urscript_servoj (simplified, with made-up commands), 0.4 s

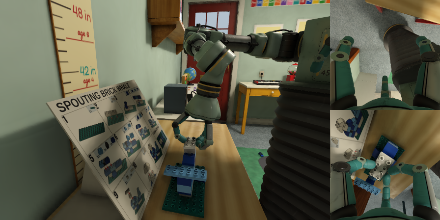R joints 96 28 -109 101 -125 92 86, 529 -142 103, 14 -11 -98, -76 63 -18, 24, tips 0 -32 133, 10 10 127, -10 10 127. L joints 106 31 -71 125 -110 130 -32, 345 114 325, 0 0 -100, 10 -100 0, 142, tips 0 82 147, 71 -41 147, -71 -41 147. Torso joints 324. Base. Camera 806 230 334, -43 -86 -27, -90 44 0
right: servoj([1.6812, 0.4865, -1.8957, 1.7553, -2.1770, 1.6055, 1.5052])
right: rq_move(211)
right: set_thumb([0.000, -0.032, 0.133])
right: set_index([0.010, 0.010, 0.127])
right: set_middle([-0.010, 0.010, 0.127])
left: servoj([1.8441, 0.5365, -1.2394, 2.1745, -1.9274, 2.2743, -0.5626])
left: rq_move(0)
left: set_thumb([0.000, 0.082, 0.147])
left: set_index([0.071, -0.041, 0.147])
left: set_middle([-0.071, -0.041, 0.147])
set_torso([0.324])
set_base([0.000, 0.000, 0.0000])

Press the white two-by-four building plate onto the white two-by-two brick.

right: servoj([1.6849, 0.4420, -1.9634, 1.8223, -2.3323, 1.6288, 1.6425])
right: rq_move(241)
right: set_thumb([0.000, -0.020, 0.128])
right: set_index([0.008, 0.005, 0.126])
right: set_middle([-0.008, 0.005, 0.125])
left: servoj([1.8442, 0.5358, -1.2423, 2.1698, -1.9288, 2.2739, -0.5668])
set_base([0.000, 0.000, 0.0001])
